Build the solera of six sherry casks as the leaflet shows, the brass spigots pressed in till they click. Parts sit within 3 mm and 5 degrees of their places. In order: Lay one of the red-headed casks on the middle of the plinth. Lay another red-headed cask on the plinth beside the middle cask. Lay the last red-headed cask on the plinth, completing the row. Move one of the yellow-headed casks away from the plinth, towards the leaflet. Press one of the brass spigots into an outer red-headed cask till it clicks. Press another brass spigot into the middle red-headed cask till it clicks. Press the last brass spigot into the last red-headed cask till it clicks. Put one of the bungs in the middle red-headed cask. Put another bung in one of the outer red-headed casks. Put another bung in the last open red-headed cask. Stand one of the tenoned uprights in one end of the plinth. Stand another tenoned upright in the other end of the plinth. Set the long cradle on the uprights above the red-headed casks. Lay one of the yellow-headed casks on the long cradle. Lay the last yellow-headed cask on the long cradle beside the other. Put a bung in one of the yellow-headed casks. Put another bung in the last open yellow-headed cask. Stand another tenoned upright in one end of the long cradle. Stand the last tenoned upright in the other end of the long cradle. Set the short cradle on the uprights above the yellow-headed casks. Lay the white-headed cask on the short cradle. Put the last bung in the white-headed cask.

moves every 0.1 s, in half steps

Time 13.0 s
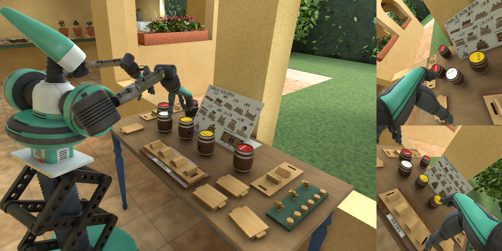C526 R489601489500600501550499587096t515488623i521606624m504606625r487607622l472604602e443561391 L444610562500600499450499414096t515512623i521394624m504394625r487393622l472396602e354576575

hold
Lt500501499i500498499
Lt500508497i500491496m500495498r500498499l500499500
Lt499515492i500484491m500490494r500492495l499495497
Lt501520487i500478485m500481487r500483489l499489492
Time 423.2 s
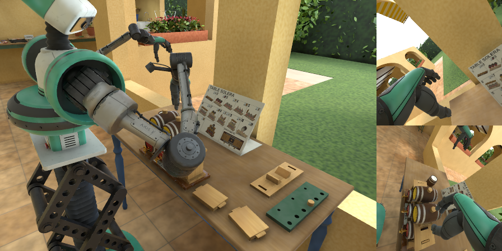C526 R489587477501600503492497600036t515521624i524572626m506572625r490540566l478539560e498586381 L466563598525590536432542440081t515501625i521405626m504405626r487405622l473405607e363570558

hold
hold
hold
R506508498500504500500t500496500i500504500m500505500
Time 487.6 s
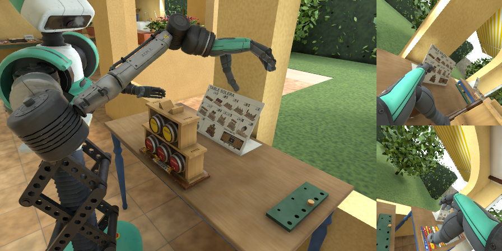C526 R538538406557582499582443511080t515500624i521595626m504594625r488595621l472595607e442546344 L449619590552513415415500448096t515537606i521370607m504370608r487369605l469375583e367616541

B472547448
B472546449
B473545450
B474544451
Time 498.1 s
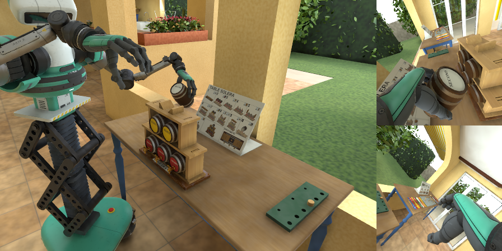C526 R466539403551582474579444475080t515500624i521595626m504594625r488595621l472595607e350546389 L493606563488594468423511563089t515507624i521403625m504403625r487405621l472410609e407600606

L509434427526502472500
L506436424526504472500
L501438421526504472500
L497440419526502472500
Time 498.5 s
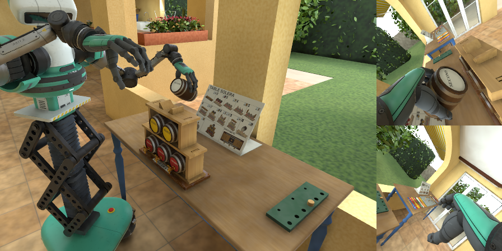C526 R466539403551582474579444475080t515500624i521595626m504594625r488595621l472595607e350546389 L495594547506599487427513567089t515507624i521403625m504403625r488405621l472410609e414597604

L494444416526502472500
L489446413526504472500
L485450408525504474500t501453500i500531499m500517499r500507501
L478452403525504474500
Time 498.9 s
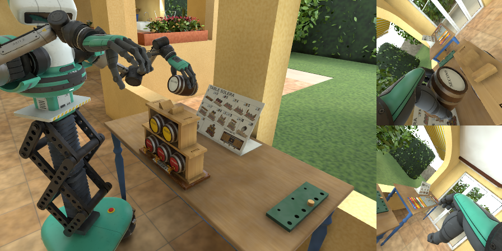C526 R466539403551582474579444475080t515500624i521595626m504594625r488595621l472595607e350546389 L494584530525597506431514571089t515507624i521403625m504403625r487405621l472410609e422592597

L470458400525502474500
L464466399523502475500
L458478404520504478500
L456492414517504483500
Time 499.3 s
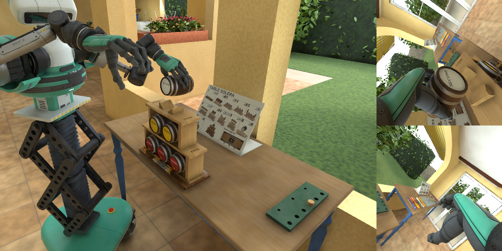C526 R466539403551582474579444475080t515500624i521595626m504594625r488595621l472595607e350546389 L487578510542589521435513575089t516507624i521403625m504403625r487405622l472410609e430588584

L463508437511502488500
L475520461505502493500
L489522483
L496520495500500500500
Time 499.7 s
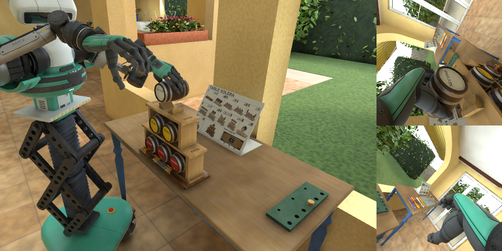C526 R466539403551582474579444475080t515500624i521595626m504594625r488595621l472595607e350546389 L482581502545586524436513576089t516507624i521403625m504403625r487405622l472410609e431589578

L498514501
hold
Lt499454500r500505500
L499498498
hold
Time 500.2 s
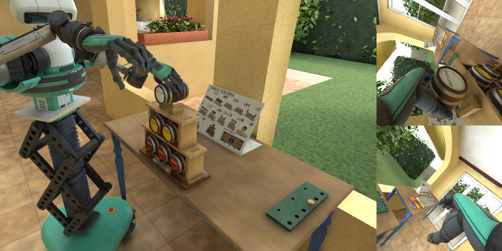C526 R466539403551582474579444475080t515500624i521595626m504594625r488595621l472595607e350546389 L482583502545586524436513575089t516507624i521403625m504403625r487405621l472410609e430590579

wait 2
L498500501502500499500
L497504500t498454500r501506501
L494510500502502499500
L494514500502502499500
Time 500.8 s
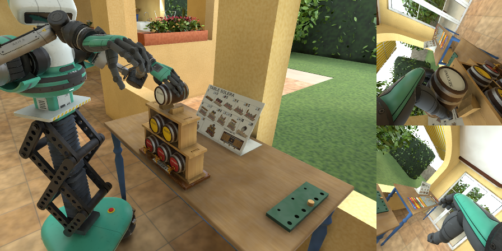C526 R466539403551582474579444475080t515500624i521595626m504594625r488595621l472595607e350546389 L482585502546586524436513576089t516507624i521403625m504403625r488405622l472410609e429590579

L494518500502502499500
L496520498502502499500
L496518498
L497514500502500499500
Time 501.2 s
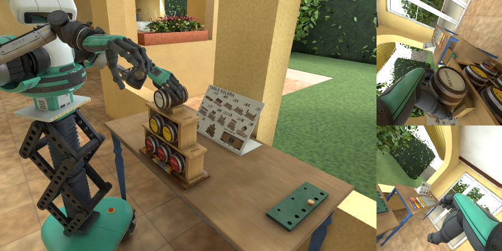C526 R466539403551582474579444475080t515500624i521595626m504594625r488595621l472595607e350546389 L481589502547585525437512577089t515507624i521403625m504403625r488405622l472410609e428592581

L497512500
L497508500
L499504498
hold
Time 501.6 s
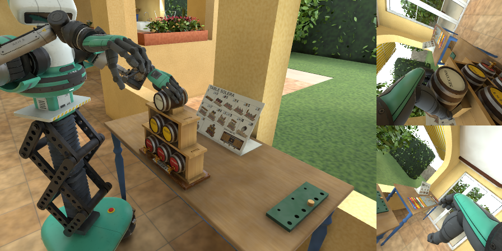C526 R466539403551582474579444475080t515500624i521595626m504594625r488595621l472595607e350546389 L481591502547585525437512577089t515507624i521403625m504403625r488405622l472410609e427593581

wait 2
L498500501t499477503i500516501m500509500r500503500
Lt499500500i500501500m500501500r500501500
Lt500501499i500499500m500499500r500499500l500499500
Lt500501499i500499500m500499500r500498500l500498499
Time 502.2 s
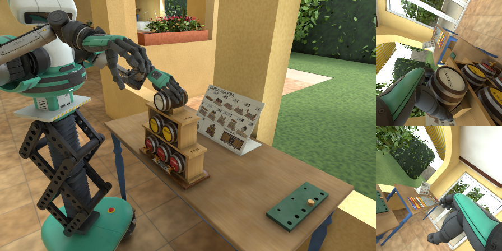C526 R466539403551582474579444475080t515500624i521595626m504594625r488595621l472595607e350546389 L481591502547585525437512577093t515509623i521401625m504401625r488404622l472410609e427593581

Lt500501499i500498500m500498500r500497500l500497499
hold
hold
Lt500499501
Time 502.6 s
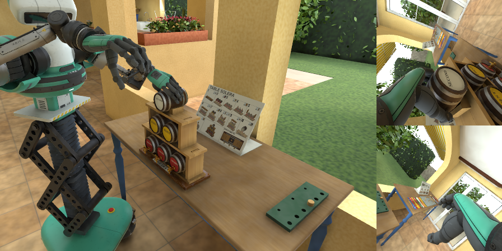C526 R466539403551582474579444475080t515500624i521595626m504594625r488595621l472595607e350546389 L481591502547585525437512577096t515510623i521399624m504400625r488401622l472408608e427593581

Lt500497501i500501501
Lt500496502
Lt500495502
hold
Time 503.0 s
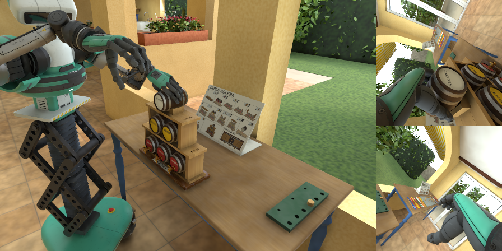C526 R466538403551582474579444475080t515500624i521595626m504594625r488595621l472595607e350546389 L481591502547585525437512577096t514510624i521398625m504399625r488401622l472408608e427593581

Lt501493502i500503501
Lt501492502i500504501
Lt501491502i500505501
Lt501491502
Lt501491502i500505501
Li500505501
Lt501491502i500506501
hold
Lm500501500
Lt502491502i500506501
Lt502490502
Lm500502501
Li500507502
hold
Lt501490502
Li500508502
hold
Lt501490502
Lt501491502i500509502m500502500
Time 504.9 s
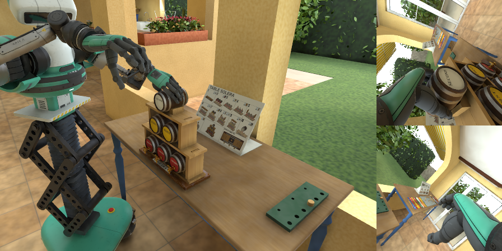C526 R466538403551582474579444475080t515500624i521595626m504594625r488595621l472595607e350546389 L481591502547585525437512577092t515506625i521399625m504399626r488401622l472408608e427593581

Lt501491501
Lt501491501m500503499
Lt501492501i500509502
hold
Lt501493501
Lt500494501m500501500
hold
hold
Lm499500501
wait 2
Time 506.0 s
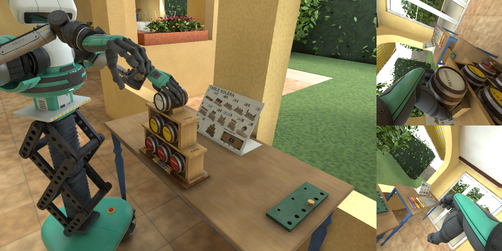C526 R466539403551582474579444475080t515500624i521595626m504594625r488595621l472595607e350546389 L481591502547585525437513577092t515507624i521401625m504400626r488401622l472408608e427593581

Li500507501m500499500
hold
hold
Lm501500500
Li500506502
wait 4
Li500507501
L498500501
hold
Li500506501
hold
Lt501493501i500507501m500501500r500501500l500501500
Lt501496501i500504502m500498500r500498500l500498499
hold
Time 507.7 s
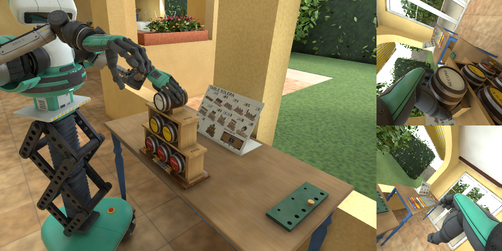C526 R466539403551582474579444475080t515500624i521595626m504594625r488595621l472595607e350546389 L481591502547585525437512577092t515507624i521400625m504399626r488401622l472408608e427593581

L498498501i500504502l500498500
Li500505501
Li500505501
hold
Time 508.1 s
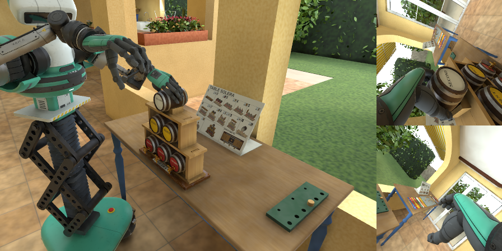C526 R466539403551582474579444475080t515500624i521595626m504594625r488595621l472595607e350546389 L481591502547585525437512577094t515507624i521399625m504398626r488399622l473408608e427593581

Li500504501
Lt500495501i500504501
hold
Li500503501
hold
hold
hold
hold
hold
Li500505501
hold
hold
hold
hold
hold
hold
hold
hold
Li500503501
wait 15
Li499504502
hold
hold
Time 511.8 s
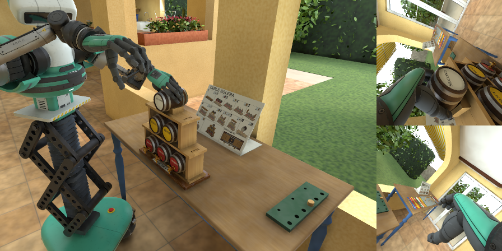C526 R466539403551582474579444475080t515500624i521595626m504594625r488595621l472595607e350546389 L481591502547585525437512577096t515507624i521396625m504398626r488399622l473408608e427593581

Li500507502
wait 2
Li500506502
hold
Li501507501
hold
Li501507501
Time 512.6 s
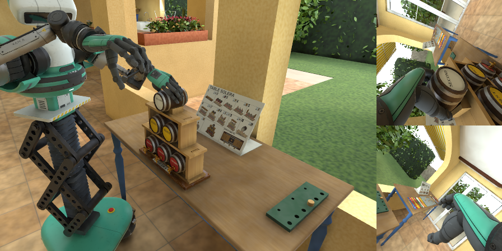C526 R466539403551582474579444475080t515500624i521595626m504594625r488595621l472595607e350546389 L481591502547585525437512577094t515507624i522400625m504398626r488399622l473408608e427593581

hold
L497496500
L495488497i500504501
L490476495
L488464492i499503501
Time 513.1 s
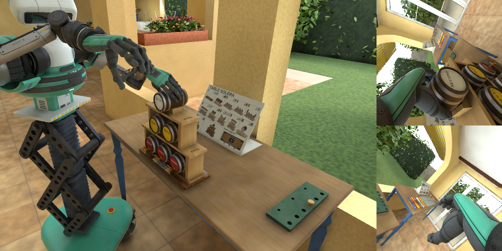C526 R466539403551582474579444475080t515500624i521595626m504594625r488595621l472595607e350546389 L480589502547585525437512577092t515506624i522401625m504398626r488399622l473408608e428592580

L484458490
L484460490i499500500
L488468492t500503500i500494499m500497500r500497500l500495498
L493478495t500507499i500490497m500495499r500493499l500492497
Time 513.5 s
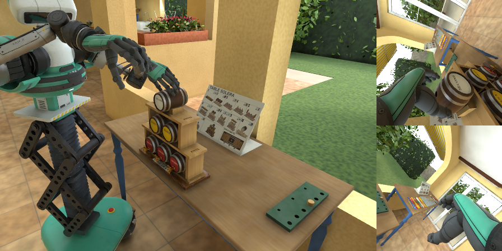C526 R466538403551582474579444475080t515500624i521595626m504594625r488595621l472595607e350546389 L477581500547584525437512577090t515503625i521401626m504397626r488399622l472407608e430590576

Lt500508498l500491496
L498496501t500506498
Lt500504499i500497499l500494497
L500498500t500503499l499495497
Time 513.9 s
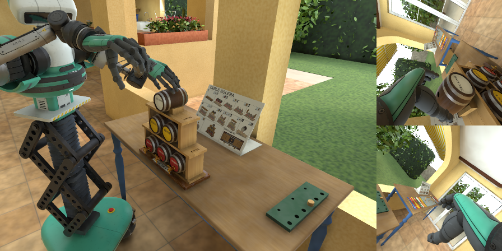C526 R466539403551582474579444475080t515500624i521595626m504594625r488595621l472595607e350546389 L476580500547585525437512577096t515512623i521396625m504393625r488392621l472398604e431589575

hold
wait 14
Ll500498499
hold
hold
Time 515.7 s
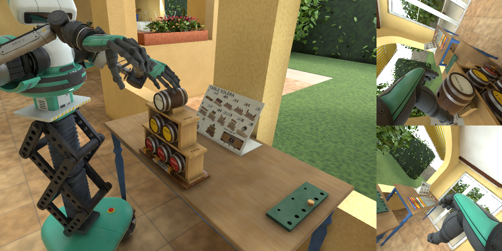C526 R466539403551582474579444475080t515500624i521595626m504594625r488595621l472595607e350546389 L477580500547585525437512577096t515513622i521393624m504393625r488392621l472395602e431589575

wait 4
Rl500499501
Rt500498500i501502500m500501500r500496500
Rt500494500i502506500m501505500r500480496l501489503
Rt500491499i502509499m502509500r501455478l505462498
Rt501491499i502509499m502510500r502451455l507445475
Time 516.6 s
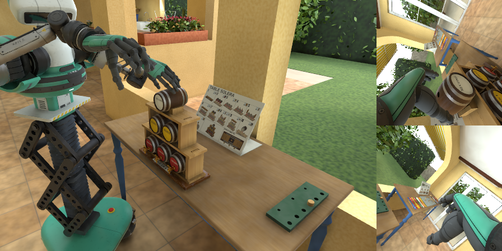C526 R466539403551582474579444475091t515494624i522601626m505599626r488572616l474580610e350546389 L477580500547585525437512577096t515514622i521393624m504393625r488392621l472394601e431589575

Rm501508500r502467451l505457453
Rt500497499r501490469l502482457
Rr501499490l500500476
Rr500500498l500501495
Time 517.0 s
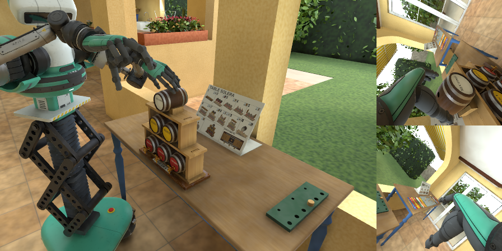C526 R466539403551582474579444475096t515488623i523604625m506606626r490541569l479538563e350546389 L477580500547585525437512577096t515514622i521393624m504393625r488392621l472394601e431589575

Rr500500498l501500498
Rr500500498l500500498
Rr500500498
Rr500500498
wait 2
L501498502
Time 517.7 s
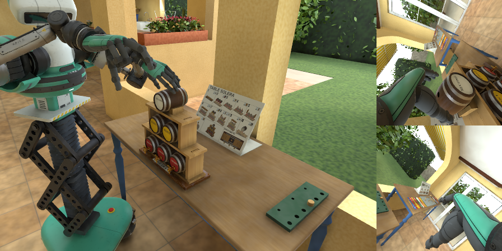C526 R466539403551582474579444475096t515488623i523604625m506607626r490540566l478539560e350546389 L477580500547585525437512577096t515514622i521393624m504393625r488392621l472394601e431589575

L505488506497498500500
L510474515496496501500
L519456531490494501500
L528440545484490500500
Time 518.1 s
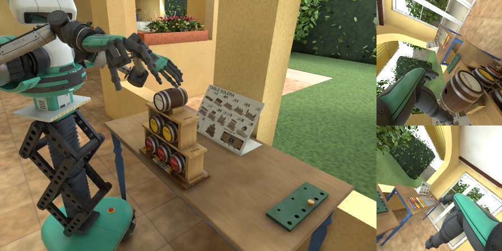C526 R466539402551582474579444475096t515488623i523604625m506607626r490540566l478539560e350546389 L480573504546586522435516574096t515514622i521393624m504393625r488392621l472394601e432587576

L532432559480486498500
L535430570482482497500
L535430575480482496500
L536432577478482495500
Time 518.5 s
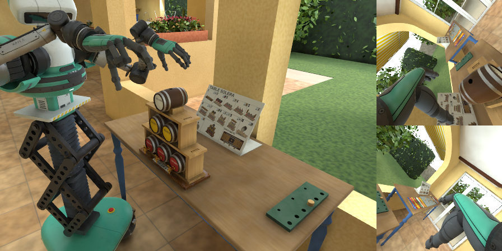C526 R466539403551582474579444475096t515488623i523604625m506607626r490540566l478539560e350546389 L487559518546588515427527562096t515514622i521393624m504393625r488392621l472394601e433584581

L539438580476480494500
L540442581478480493500
L541446583478480493500
L541448586478478493500
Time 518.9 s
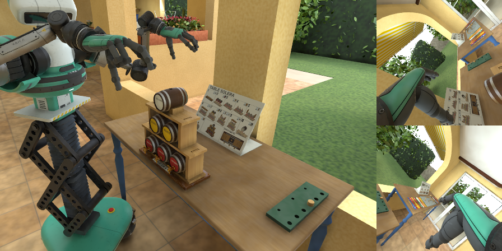C526 R466539403551582474579444475096t515488623i523604625m506607626r490540566l478539560e350546389 L496547535548588507421540546096t515514622i521393624m504393625r488392621l472394601e433582587

L541454588477478491500
L541460588477478488500
L540472584477480488500
L536484577480482488500
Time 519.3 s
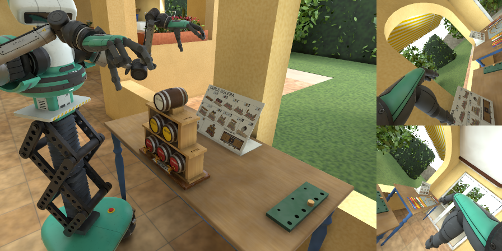C526 R466538403551582474579444475096t515488623i523604625m506607626r490540566l478539560e350546389 L505540552553585499418552526096t515514622i521393624m504393625r488392621l472394601e431582593

L528496558485486492500
L520502538490490495500
L508502519
L502502506499498498500
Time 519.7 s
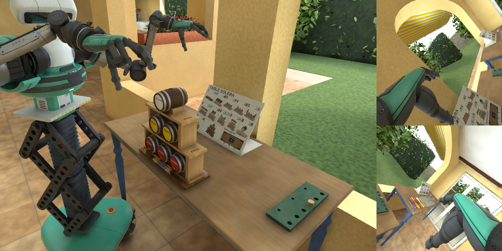C526 R466539403551582474579444475096t515488623i523604625m506607626r490540566l478539560e350546389 L508540559556583497419556518096t515514622i521393624m504393625r488392621l472394601e428584596

hold
hold
hold
B502497504
B505491512
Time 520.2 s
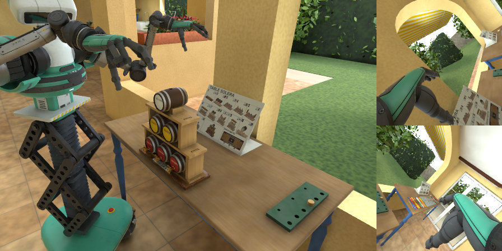C526 R466538403551582474579443475096t515488623i523604625m506607626r490540566l478539560e350546389 L508540560556582497419556517096t515514622i521393624m504393625r488392621l472394601e428585596

B510484522
B515476532
B521469542
B525463552
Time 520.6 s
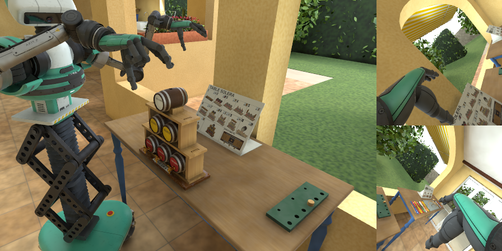C526 R479538403553582479580443482096t515488623i523604625m506607626r490540566l478539560e365546379 L507540563557582502418556510096t515514622i521393624m504393625r488392621l472394601e424585592

B529458560
B533452567
B537448573
B539445578
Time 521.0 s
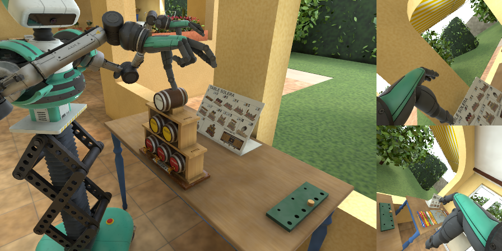C526 R507538408556582489582443498096t515488623i523604625m506607626r490540566l478539560e399546362 L504540570555582513417556494096t515514622i521393624m504393625r488392621l472394601e418585583

B541443581
B542441583
B543441584
B542441584
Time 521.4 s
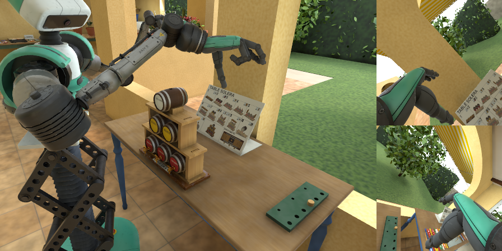C526 R541538420557582503581444517096t515488623i523604625m506607626r490540566l478539560e446546351 L500540577550582526421556475096t515514622i521393624m504393625r488392621l472394601e412585569

B541443582
B539445578
B537448573
B533452567
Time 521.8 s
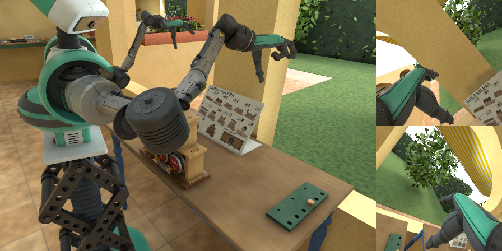C526 R569539440555582516575444535096t515488623i523604625m506607626r490540566l478539560e492546351 L494540583543582536429556458096t515514622i521393624m504393625r488392621l472394601e410585556

B529457560
B525463552
B521469544
B516475534
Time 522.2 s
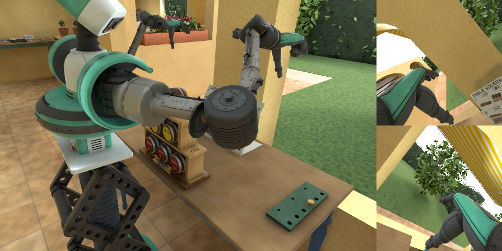C526 R586539457551582524569444546096t515488623i523604625m506607626r490540566l478539560e523546357 L489540587537583543436556447096t515514622i521393624m504393625r488392621l472394601e410585547

B511482523
B506491512
hold
hold
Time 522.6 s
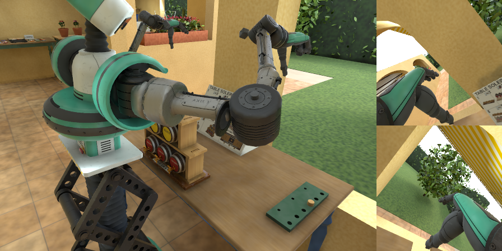C526 R590539462550582526566444549096t515488623i523604625m506607626r490540566l478539560e532546360 L488540587535583544439556444096t515514622i521393624m504393625r488392621l472394601e410585544

hold
hold
hold
hold
